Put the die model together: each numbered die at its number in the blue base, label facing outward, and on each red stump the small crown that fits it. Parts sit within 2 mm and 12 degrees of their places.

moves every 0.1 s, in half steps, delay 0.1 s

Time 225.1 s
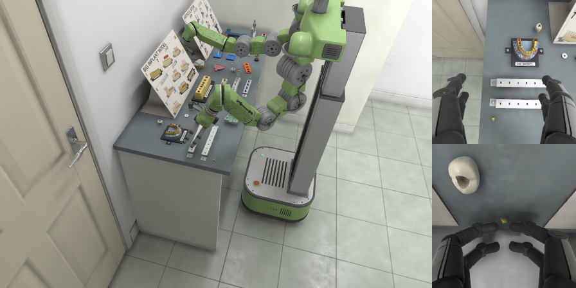C545 R443766693451587508484500401015t518485631i518516630m482515631r482485631e546721664 L485738506456589512526500597126t518574647i518426647m482426647r482574647e562735528

R502510500
hold
hold
R502502500
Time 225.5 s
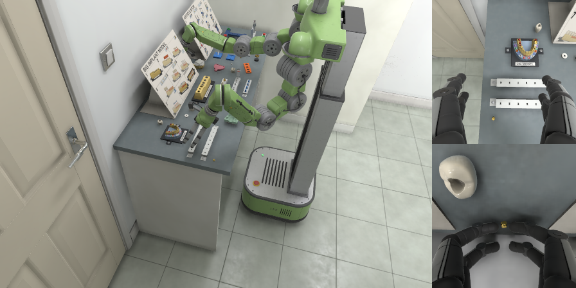C545 R442768693451587507485500401015t518485630i518516630m482515631r482485631e546721664 L486738506455589512526500597126t518574647i518426647m482426647r482574647e562735528

hold
hold
Rt500503501i500498501m500497500r500503500
Rt500506501i500495501m500495500r500505500
Rt500505500m500495500r500505500
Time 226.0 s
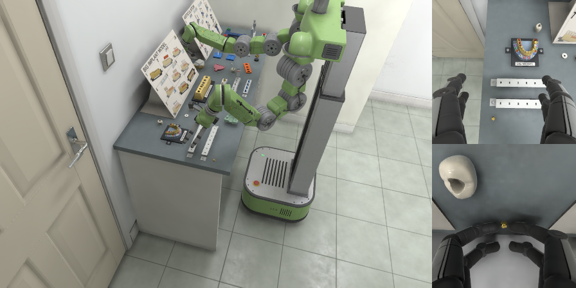C545 R442768693451587508485500401013t518486630i518515630m482514631r482486631e546721664 L486738505455589512526500597126t518574647i518426647m482426647r482574647e562735528

Rt500504500i500495500m500495500r500505500
Rt500498500i500499500m500495500r500505500
Rm500495500r500505500
Rt500499500i500499500m500497500r500502500
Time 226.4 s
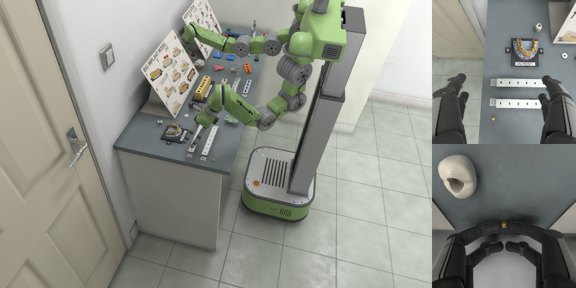C545 R442768693451587507485500401006t518489631i518511631m482508631r482492631e546721664 L486738505455589512526500597126t518574647i518426647m482426647r482574647e562735528

Rt500502499i500496499m500498498r500502498
Rt500505498i500493497m500495496r500505496
Rt500506497i500491496m500493495r500507495
hold
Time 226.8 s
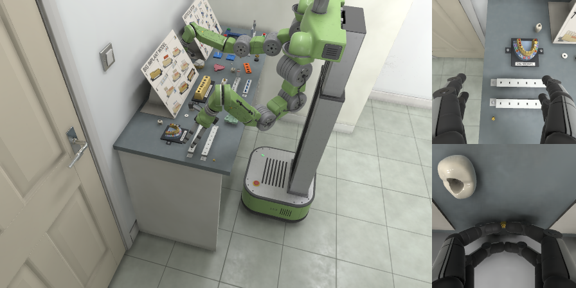C545 R442768693451587507485500401004t518490630i518510630m482506630r482494630e546721664 L486738505455589512526500597126t518574647i518426647m482426647r482574647e562735528

hold
R504500501r500507497
R504494501
R504486501
R506472499i500493496m500495497r500505497
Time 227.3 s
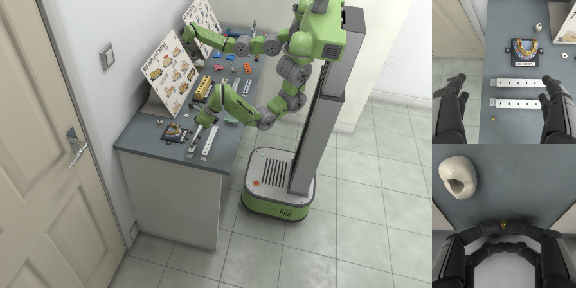C545 R442768693451587507485500401004t518490630i518510630m482506629r482494630e546721664 L486738505456589512526500597126t518574647i518426647m482426647r482574647e562735528

R509462498t500503499i500496498m500497499r500503499
R511450496t500502499m500498499r500502499
R517446496
R528444494
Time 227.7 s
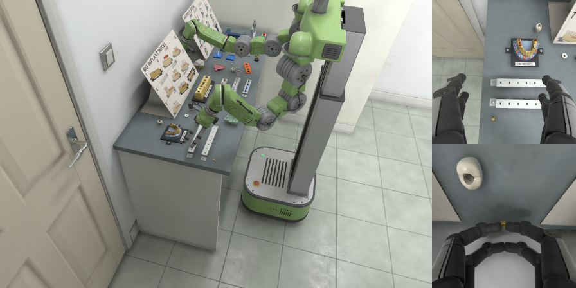C545 R444761693451587507485500401004t518490630i518510631m482507630r482494630e547721664 L486738506456589512526500597126t518574647i518426647m482426647r482574647e562735528

R541450491t500503499m500497498
R561468485t500503498i500495497r500504497
R578486480t500504498i500494497m500495497
R591496477i500493496r500505497
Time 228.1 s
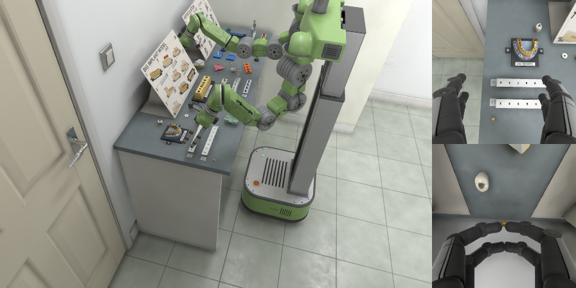C545 R451751691450586508485500401004t518490630i518510631m482507630r482494630e551724663 L485738506456589512526500597126t518574647i518426647m482426647r482574647e562735528

R596498474t500505498m500494497r500506497
R598500472t500505497i500492495m500493496r500506496
R600502475
R600502475
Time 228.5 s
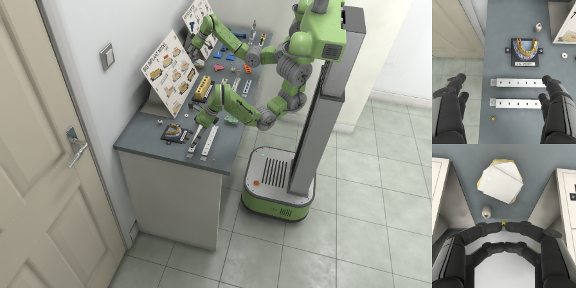C545 R470751685450586508485500401004t518490631i518510631m482506630r482494629e565736659 L486738506456589512526500597126t518574647i518426647m482426647r482574647e562735528

R599500470
R591500457
R579498439498502498500
R546498420498504498500
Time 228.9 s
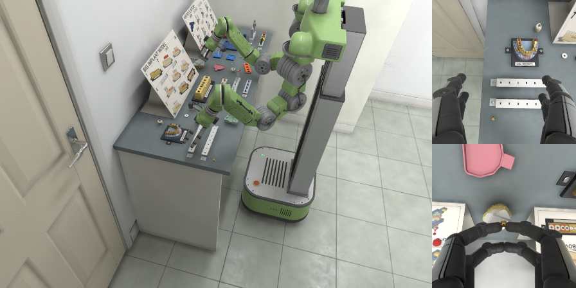C545 R490751679450586508485500401004t518490630i518510631m482506629r482494629e579743654 L486738506456589512526500597126t518574647i518426647m482426647r482574647e562735528

R514496407500506498500
R488496407500506498500
R478496415t500503498i500494497m500496498r500504498
R477496427498504500500t500502499i500496498m500498499r500502499
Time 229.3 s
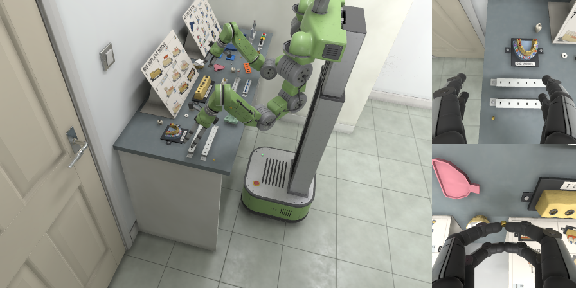C545 R495750661451586510481501402004t518490630i518510631m482506629r482494629e584745646 L486738505456589512526500597126t518574647i518426647m482426647r482574647e561735528

R481494438
R484496450500504500500
R489496459
R492498470
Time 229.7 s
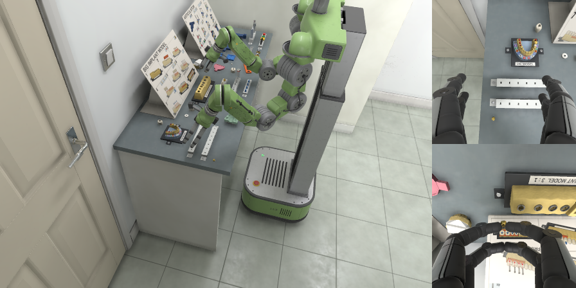C545 R490749648451587511478501402004t518490631i518510631m482507630r482494630e580744641 L485738505456589512526500597126t518574647i518426647m482426647r482574647e561735528

R495498478498500502500
hold
R500498498
R502498500
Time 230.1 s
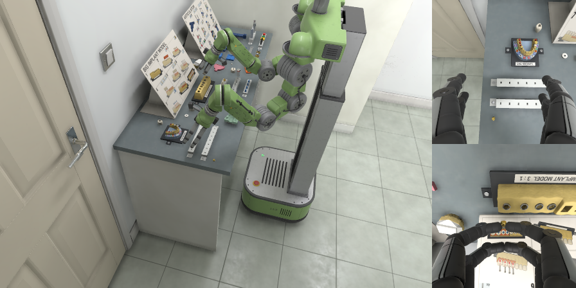C545 R488749643451587511478500403004t518490631i518510631m482507630r482494630e579743639 L485738505456589512526500597126t518574647i518426647m482426647r482574647e562735528

hold
hold
B500503500
B500510500
B500520500
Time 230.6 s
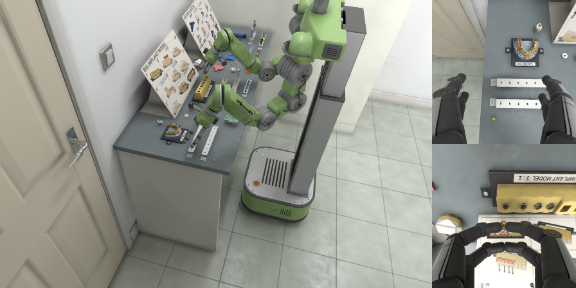C545 R488749643451587511478500402004t518490631i518510631m482507630r482494630e578743639 L485738505455589512526500597126t518574647i518426647m482426647r482574647e561735528

B500531500
B500541500
B500549500
B500555500
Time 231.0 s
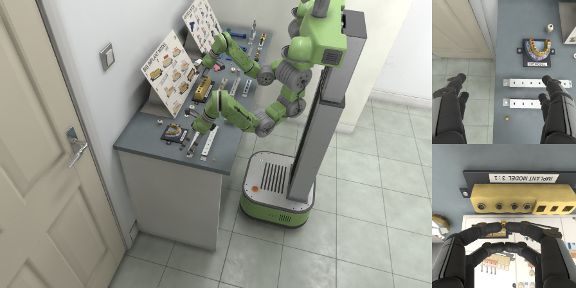C545 R485749630451587511478499402004t518490631i518510631m482507630r482494630e576743628 L482738492455589512526500597126t518574647i518426647m482426647r482574647e559735517

B500560499
B500563499
B500563500
B500562500
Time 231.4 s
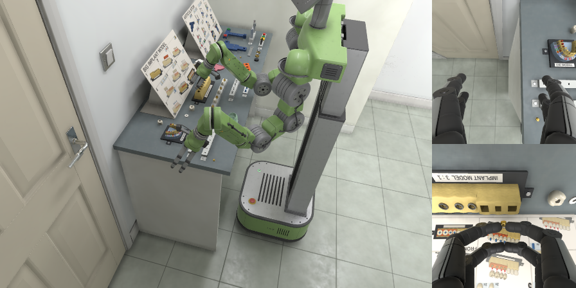C545 R478749606451587511478500403004t518490631i518510631m482507630r482494630e570743605 L475738468456589512526500597126t518574647i518426647m482426647r482574647e552735494

B500559500
B500555500
B500548500
B501540500
